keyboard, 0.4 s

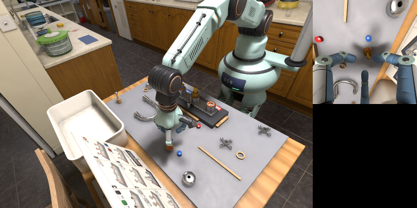R -6 520 401, 0 100 0, -93 0 -38, 42, tips 0 -30 132, 25 14 133, -25 14 132. Base. Camera 1472, -8 66 75, 99 12 0

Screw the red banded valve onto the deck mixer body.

> a5 f10 s7 q3
